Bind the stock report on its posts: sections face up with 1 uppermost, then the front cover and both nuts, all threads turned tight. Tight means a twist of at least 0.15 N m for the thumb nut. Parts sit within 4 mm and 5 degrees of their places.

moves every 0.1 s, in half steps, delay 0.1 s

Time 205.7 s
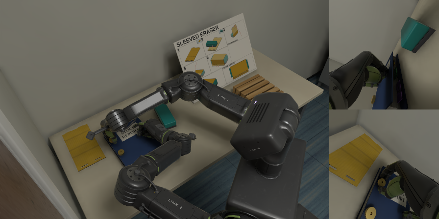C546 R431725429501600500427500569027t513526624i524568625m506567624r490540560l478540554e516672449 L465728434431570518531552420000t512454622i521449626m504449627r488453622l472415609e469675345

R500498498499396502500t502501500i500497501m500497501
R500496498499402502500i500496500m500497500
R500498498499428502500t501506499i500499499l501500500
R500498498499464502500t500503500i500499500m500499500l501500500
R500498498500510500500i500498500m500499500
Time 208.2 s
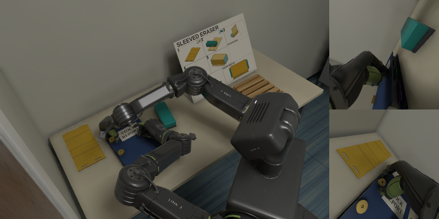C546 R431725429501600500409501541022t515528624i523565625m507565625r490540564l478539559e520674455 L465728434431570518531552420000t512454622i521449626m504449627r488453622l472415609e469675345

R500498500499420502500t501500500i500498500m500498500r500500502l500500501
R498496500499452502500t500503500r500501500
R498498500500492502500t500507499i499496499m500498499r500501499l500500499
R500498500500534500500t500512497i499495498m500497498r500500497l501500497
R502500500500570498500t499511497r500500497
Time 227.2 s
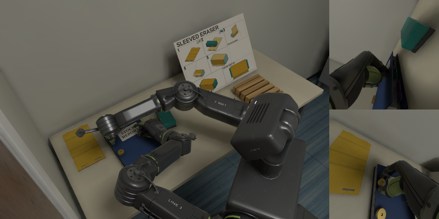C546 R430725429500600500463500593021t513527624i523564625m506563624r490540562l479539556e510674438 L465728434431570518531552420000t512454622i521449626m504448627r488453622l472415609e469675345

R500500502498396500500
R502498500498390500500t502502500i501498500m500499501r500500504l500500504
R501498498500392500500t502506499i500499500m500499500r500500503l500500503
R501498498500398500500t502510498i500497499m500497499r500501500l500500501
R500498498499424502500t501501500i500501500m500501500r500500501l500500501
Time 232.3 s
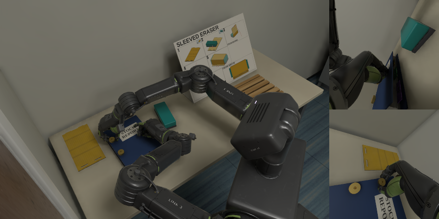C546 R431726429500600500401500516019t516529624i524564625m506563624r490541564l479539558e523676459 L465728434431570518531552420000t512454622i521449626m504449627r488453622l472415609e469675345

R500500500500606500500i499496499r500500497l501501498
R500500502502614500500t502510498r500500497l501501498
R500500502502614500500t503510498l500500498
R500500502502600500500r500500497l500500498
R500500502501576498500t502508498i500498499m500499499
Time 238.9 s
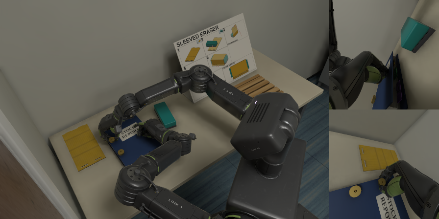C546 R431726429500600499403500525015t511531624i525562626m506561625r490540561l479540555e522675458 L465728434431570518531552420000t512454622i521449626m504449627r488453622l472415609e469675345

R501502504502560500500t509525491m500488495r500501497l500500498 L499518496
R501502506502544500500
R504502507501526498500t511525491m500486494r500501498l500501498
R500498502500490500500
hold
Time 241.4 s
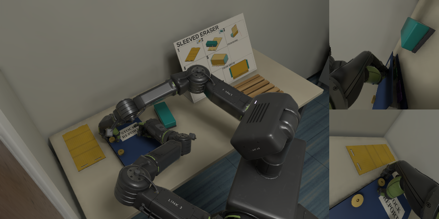C546 R431725430501600501405500530034t515522624i524571625m506571625r490540565l479539559e522676458 L465728434431570518531552420000t512454622i521449626m504449627r488453622l472415609e468675345

R500498500499452502500l500500501
R500498498500468500500
R498498499500486500500
hold
hold
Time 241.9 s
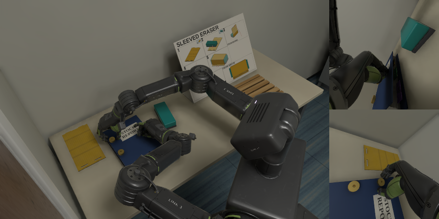C546 R430725430500600500400500500034t515522624i524571625m506571625r490540566l479539560e524678461 L465728434431570518531552420000t512454622i521449626m504449627r488453622l472415609e469675345

hold
R502500500
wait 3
Rt500505500i500495500m500495500
hold
Rt500505500i500494500m500495500
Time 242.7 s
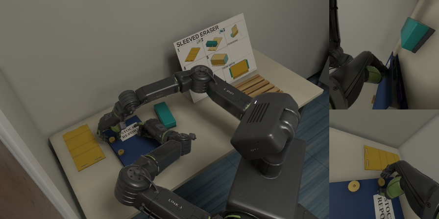C546 R431725430500600500400500500032t515523624i524570626m506570625r490540566l479539560e524678461 L465728434431570518531552420000t512454622i521449626m504449627r488453622l472415609e469675345

Rt500504500i500494500m500495500
Rt500504500i500494500m500495500
Rt500504500i500499500m500495500
Rt500499500m500495500
Ri499500499m500495500
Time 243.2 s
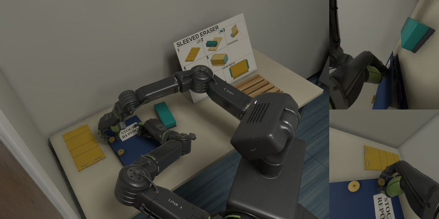C546 R430725430500600500400500500019t515528625i524564626m506562626r490540566l479539560e524678461 L465728434431570518531552420000t512454622i521449626m504449627r488453622l472415609e469675345

Rt501507499i499494499m500498499
Rt501517496i498490498m500494497r500500498l500501498
Rt502521494i498488497m500492495r500500497l501500497
Rl501501497
R500498500500506500500t502520494i498487496m500491496r500500497l501501497
R501498498500516500500r500500497
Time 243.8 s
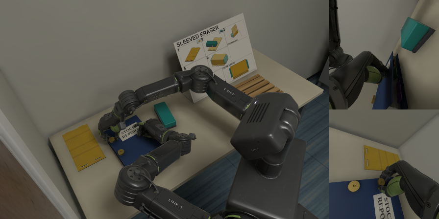C546 R430725430500600500400500501016t515530625i524563626m506559625r490540563l479540557e524678461 L465728434431570518531552420000t512454622i521449626m504449627r488453622l472415609e469675345

R501498498502526500500t502521493l500500498
R502498500502534500500r500500497l500500498
R502498500500536500500t504523492i498486495m499490495l500500498
R500498500500532500500t505518494i498488496m499492497r500501497l500501498
R500498500500522500500l500501498
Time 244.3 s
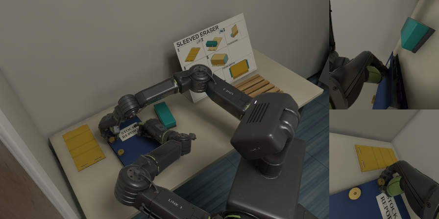C546 R431725430500600500404500528014t512531624i525563626m506559625r490540559l479540553e522675458 L465728434431570518531552420000t512454622i521449626m504449627r488453622l472415609e469675345

Rt507518494i497488496r500501498
Rt508521493i497487496m500492497r500501498l500501499
Rt508524492i497485495m500491496
Rt508526490i497484494m500490495r499501499
Rr499501499
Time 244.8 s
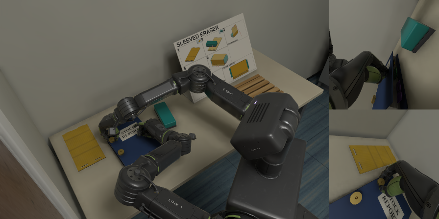C546 R431725430500600500406500534014t513531624i525562626m506558625r490542556l478542551e522675457 L465728434431570518531552420000t512454622i521449626m504449627r488453622l472415609e469675345

hold
Rm500491496
hold
R500496498
Rt508523492i496485495m499492497
Rt508519494i497487495m499494497
Rt508520493i497486495
Rt508523492i497485495m500493497
R500498498500504500500t508527490i497483494m500492496
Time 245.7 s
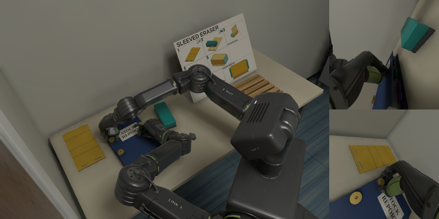C546 R431725430500600500406500534014t514531624i525563626m506558625r489543556l478542551e522675457 L465728434431570518531552420000t512454622i521449626m504449627r488453622l472415609e469675345

R500498498500516500500
R499498496502532500500
R499498496501548498500
R500498498500556498500
R498498499500552500500
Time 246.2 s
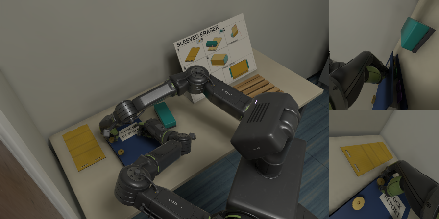C546 R431725430501600500419501558014t514531624i525562626m506558625r489543556l478542551e518673451 L465728434431570518531552420000t512454622i521449626m504449627r488453622l472415609e468675345

R498498499502542500500
R498498499502526500500
Rt511527489m500493497
hold
hold
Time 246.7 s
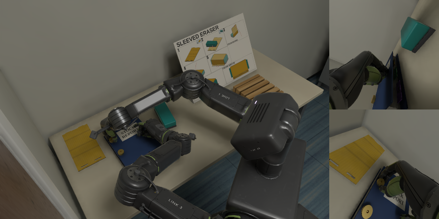C546 R431725430501600500436500577014t513531624i525561626m506558625r489543556l478542551e515673447 L465728434431570518531552420000t512454622i521449626m504449627r488453622l472415609e468675345

R498498500500514500500i495483493
R498498500500528500500
R498498499500534500500
R498498499500532500500
R498498499500520502500t511528489
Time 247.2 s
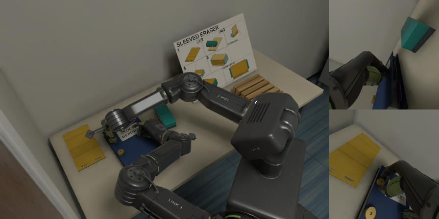C546 R431725430501600500451501587014t513530624i523562626m506557625r489543556l478542551e511673441 L465728434431570518531552420000t512454622i521449626m504449627r488453622l472415609e468675345

hold
R498498500
hold
hold
R498498500502514500500
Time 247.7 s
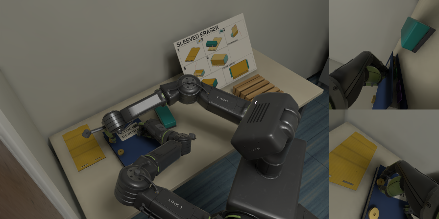C546 R431725430500600500456500590014t514530624i523562626m506557625r489543556l478542551e511673441 L465728434431570518531552420000t512454622i521449626m504449627r488453622l472415609e468675345

R498498500502528500500
R498498500500534500500
R498498500500532500500t512529489m499494498
R498498500500520500500
hold
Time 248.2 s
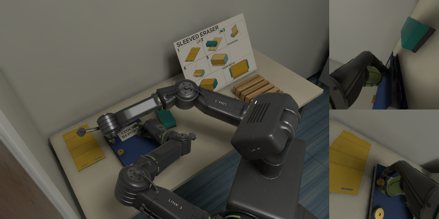C546 R431725429501600500477500597014t514530624i523562626m506557625r489543556l478542551e508674433 L465728434431570518531552420000t512454622i521449626m504449627r488453622l472415609e468675345

hold
R498498500500506500500
R498498500500512500500
R498498500500514500500
R499498502500512502500
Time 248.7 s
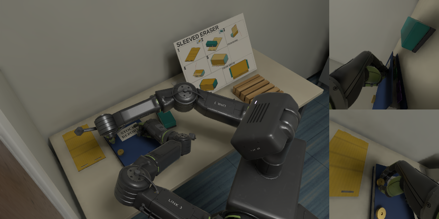C546 R431725429501600500483500599014t514530624i523562626m505557625r489543556l478542551e507675431 L465728434431570518531552420000t512454622i521449626m504449627r488453622l472415609e468675345

R499498502500508502500
hold
hold
Rt510522492i498486495m500496498e496510499
R497496503t503508498i500495498m500499499
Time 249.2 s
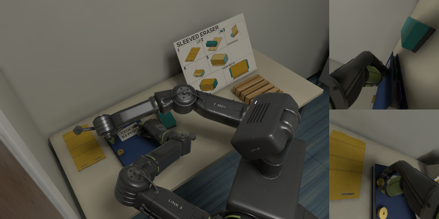C546 R431725429500600500487500599014t514530624i523562626m505557625r489543556l478542551e506676430 L465728434431570518531552420000t512454622i521449626m504449627r488453622l472415609e468675345

Rt500499500i500501500m500501500
R498496500502498500500t500497500i500503500m500503500
R498498500502478500500t501496500i499505500m500505500
R496500499500454500500t502492500i500510500m500514500r500500503l501498503
R498502500498432500500t502494500i500506500m501514500r500499504l500499503
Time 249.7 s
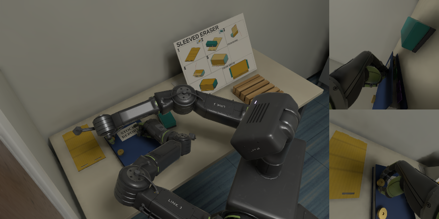C546 R430725429501600501476499597023t513526625i523566626m505562625r489543556l478542551e508675435 L465728434431570518531552420000t512454622i521449626m504448627r488453622l472415609e468675345

R502500500498416500500t501497500m501508500r500498507l501498505
R504498499498410500500t501501500m501501500r500499504l500499503
R501498498498410500500m500498500r500501504
R501498498498410500500r500500502l500500502
R501498498498412500500i501500500r500500502
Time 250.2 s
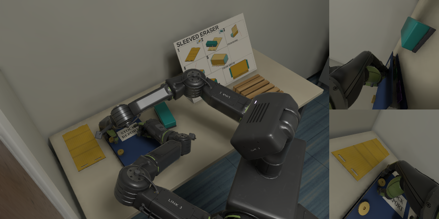C546 R430725429501600500414501550034t515522625i523571626m506572625r490541563l478540556e520675455 L465728434431570518531552420000t512454622i521449626m504449627r488453622l472415609e468675345

R502498500499424502500
R500500500499442502500r500500501l501500502
R500498500500468500500r500499501
R500498500500490500500
Rr500499501
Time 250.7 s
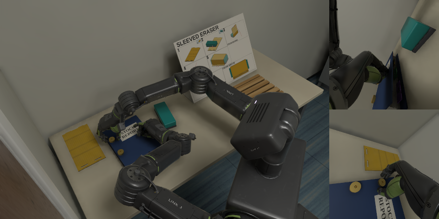C546 R430725429500600500400500501034t515522625i524571626m506571625r490541565l479539559e524679461 L465728434431570518531552420000t512454622i521449626m504449627r488453622l472415609e468675345

hold
hold
hold
hold
R502500500
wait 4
R500500498t500506500i500494500m500495500
hold
R500498498t500506500i500494500m500495500
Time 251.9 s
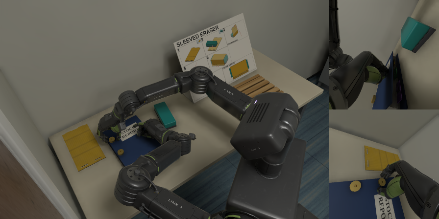C546 R431725429500600500400500500028t515525625i524568626m506569625r490540566l479539560e524680461 L465728434431570518531552420000t512454622i521449626m504449627r488453622l472415609e468675345

Rt500505500i500493500m500495500
Rt500505500i500494500m500495500
Rt500500499m500495500
Rt500507498i499495498m500497499
Rt501518494i498491496m500493496r500501498l500500498
Rt503528490i497487495m500489494r500500497
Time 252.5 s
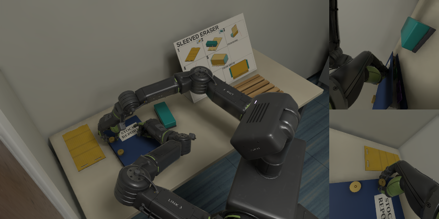C546 R430725429500600500400500500018t515529624i524562626m506563626r490540566l479539559e524680461 L465728434431570518531552420000t512454622i521449626m504449627r488453622l472415609e468675345

Rt503529489i497486495m499488494l501500497
R500498500500502500500r500500497
R500498500500516500500i498485495r500500497l501501498
R500498500500534500500l500500498
R500498502502550500500r500500497l500500498
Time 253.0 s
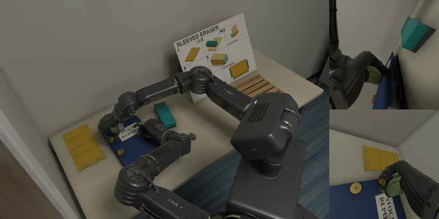C546 R430725429500600500401500513015t514531624i525561625m505563625r490540561l479540555e523678460 L465728434431570518531552420000t512454622i521449626m504449627r488453622l472415609e468675345

R500498502502560500500
R499498502502556500500t507527489r500501497l500501498
R499498504500544500500
R501498504500526500500
Rt511527489m500487495r500501498l500501498
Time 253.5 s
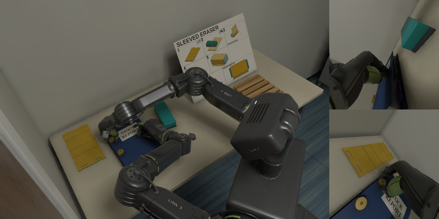C546 R430725429500600500415500553014t510532624i526560625m505563625r490541558l478541553e519675454 L465728434431570518531552420000t512454622i521449626m504448627r488453622l472415609e469675345

hold
Rt512527490i495487495r500501499
hold
Rt513527489i495486494r500502499
R499498502500502500500
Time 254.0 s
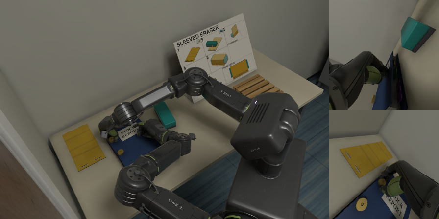C546 R430725429500600500415500553015t512532624i524561626m505562625r490542556l478542551e519675453 L465728434431570518531552420000t512454622i521449626m504448627r488453622l472415609e468675345

R499498502500514498500
R500498502500526498500m501490495
R500500502500532500500
R500500502500530500500
R500498502500520500500
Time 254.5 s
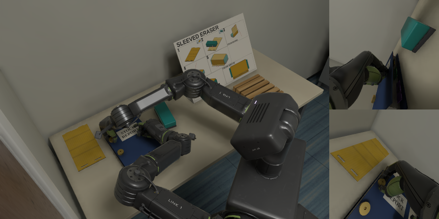C546 R430725429500600500428500570015t514531624i524562626m506562625r490543556l478542551e516674449 L465728434431570518531552420000t512454622i521449626m504448627r488453622l472415609e468675345

hold
hold
R499500502502512500500
R498500500502524500500
R500498500500528500500
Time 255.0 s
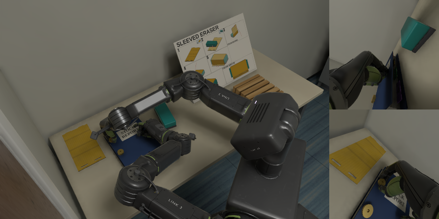C546 R430725429500600501437500578016t514531624i524561625m506562624r490543556l478542551e514674446 L465728434431570518531552420000t512454622i521449626m504448627r488453622l472415609e468675345

R500500502500528500500
R500500502500518498500
Rt512529488
hold
hold
R498500499500512500500
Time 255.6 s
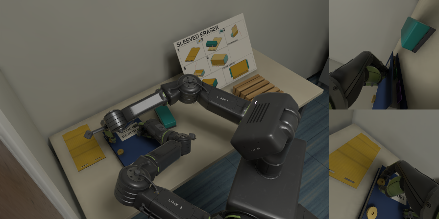C546 R431725429501600500448500585016t514531624i523562626m506561624r490543556l478542551e512674443 L465728434431570518531552420000t512454622i521449626m504448627r488453622l472415609e468675345

R498500499500524500500
R498500499500528500500i498483494m499492497
R498500500500528500500
R496500501500518500500
hold
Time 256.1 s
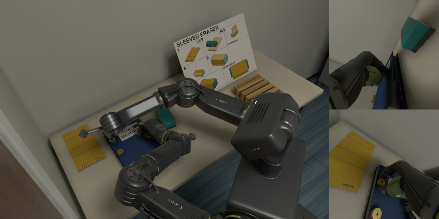C546 R431725429501600500466500594014t512531624i525561625m505560624r490543556l478542551e509675437 L465728434431570518531552420000t512454622i521449626m504448627r488453622l472415609e468675345

Rt515529488i496483493
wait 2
R496498499t508515496i497491498m500497499
Rt500501500i500500501m500500501
R496496501t500498500i500502500m500502500
R498496500t501501499i500500499m500500499
R500494498t502500499i500502499m500502499
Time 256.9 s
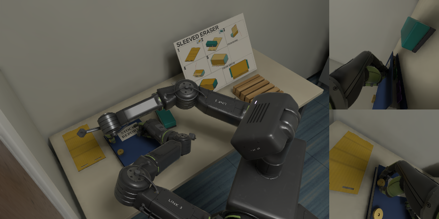C546 R430725430501600501468500595019t510528624i525562626m505561624r490543556l478542551e509675436 L465728434431570518531552420000t512454622i521449626m504448627r488453622l472415609e468675345

R500488498t502498500i500505500m500504500
R500480498t503491500i500510500m500511501r500498504l501498502
R501478498500498500500t503492500m501509501l501498505
R504484493500484500500t503496500i499505500m501506501r500498507l500499504
R509492488500468500500r500500504l500499503
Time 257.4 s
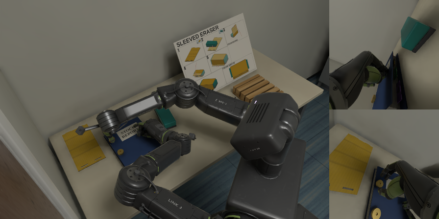C546 R430721429500600500466500594035t513520624i525571625m506571625r490541559l479540554e510672437 L465728434431570518531552420000t512454622i521449626m504448627r488453622l472415609e468675345

R512496483498456500500r500500502l500500502
R515494478498446500500m500501500r500500502
R515494478500442500500l500500502
R517494478500442500500
R517496476498440500500r500500502l500500502
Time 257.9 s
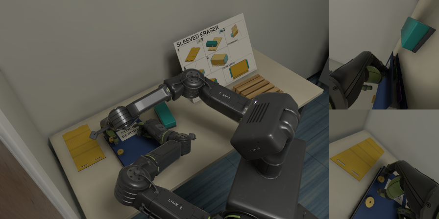C546 R434720424501600501427500568036t515521624i524572625m506572625r490541564l478539557e517671450 L465728434431570518531552420000t512454622i521449626m504448627r488453622l472415609e468675345

R515496476498440500500
R515498476498440500500l501500501
R517500476498440500500r500499501
R515500478500444500500
R514500480500448500500
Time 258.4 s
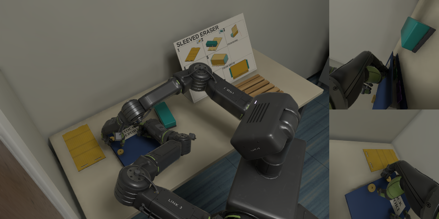C546 R438720417500600500402500518036t515521624i524572625m506572625r490540566l479539559e524674459 L465728434431570518531552420000t512454622i521449626m504448627r488453622l472415609e468675345

R512500481498454500500
R510500483498458500500
R509498486500464500500
R508502490500472500500
R504508493500484500500
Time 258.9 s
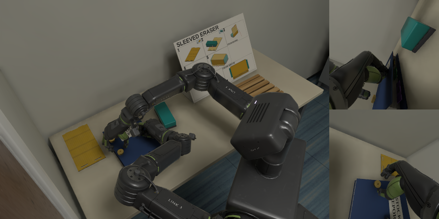C546 R441720413500600500402500479036t515521624i524572625m506572625r490540566l479539559e526678463 L465728434431570518531552420000t512454622i521449626m504448627r488453622l472415609e468675345

R501516498
R501520498
R500518500
R500512500t501506499i500497499m500497499r500500499
R500506500t501500500i500499500m500500501r499500500
